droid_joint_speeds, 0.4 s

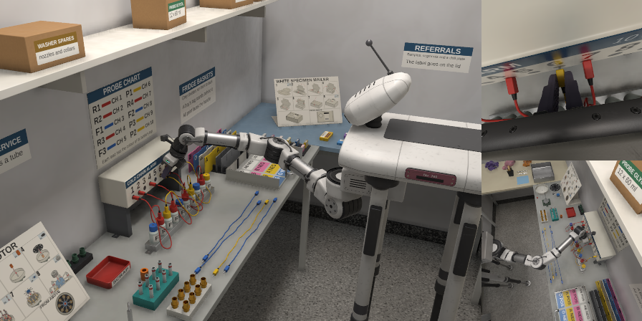R joints 35 102 -84 63 -96 74 31, 982 -32 1029, 49 0 -87, -1 -100 -1, 11. Torso joints 597. Base. Camera 18 1495 1934, 34 -84 -43, -93 -38 0

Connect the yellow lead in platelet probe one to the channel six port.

[-0.10, -0.01, -0.01, -0.18, 0.01, -0.01, -0.09, 1.00, 0.000, -0.001, 0.000, 0.000]
